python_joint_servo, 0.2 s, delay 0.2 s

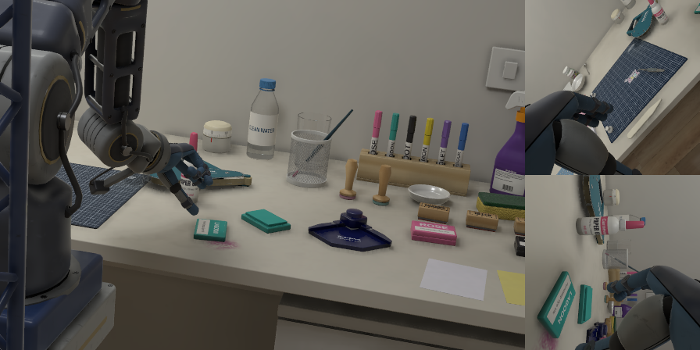R joints -3 59 5 104 44 -53 -58, 807 -181 75, 25 -61 -76, 96 5 28, 65, tips 13 1 105, 19 80 107, 5 78 105, -9 34 55. L joints 47 13 42 141 -154 8 145, 590 162 233, 0 0 -100, -100 0 0, 81, tips 13 10 103, 18 -89 104, 3 -89 105, -11 -90 102. Torso joints 545. Camera -485 -483 531, 94 15 -30, 19 -98 10
right.servo_j([-0.048, 1.027, 0.087, 1.810, 0.767, -0.929, -1.015])
right.gripper.move(0.065)
right.move_thumb(0.013, 0.001, 0.105)
right.move_index(0.019, 0.080, 0.107)
right.move_middle(0.005, 0.078, 0.105)
right.move_ring(-0.009, 0.034, 0.055)
left.servo_j([0.818, 0.224, 0.737, 2.464, -2.690, 0.148, 2.530])
left.gripper.move(0.081)
left.move_thumb(0.013, 0.010, 0.103)
left.move_index(0.018, -0.089, 0.104)
left.move_middle(0.003, -0.089, 0.105)
left.move_ring(-0.011, -0.090, 0.102)
torso.move(0.545)

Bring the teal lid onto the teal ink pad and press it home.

right.servo_j([-0.028, 1.055, 0.148, 1.620, 1.200, -0.907, -1.054])
right.move_thumb(0.013, 0.003, 0.105)
right.move_index(0.019, 0.086, 0.105)
right.move_ring(-0.009, 0.034, 0.056)
